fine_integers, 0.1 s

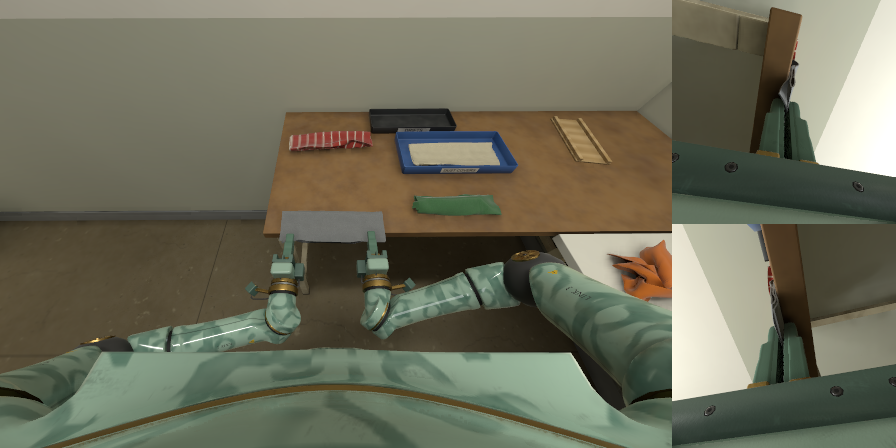R 438 -96 3, 100 1 -7, -6 -2 -100, 3. L 429 126 3, 100 0 -4, 4 -1 100, 3. Base. Head 0 58. Camera 140 0 546, 53 0 -85, 0 -100 0
43807,-9639,278,-12735,12432,-11854,296,42946,12587,325,12488,12381,12004,297,0,0,0,17,10120

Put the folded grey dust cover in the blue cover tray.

43849,-9684,813,-12729,12430,-11860,31,42986,12589,858,12479,12387,12003,0,4,-7,-1,32,10116
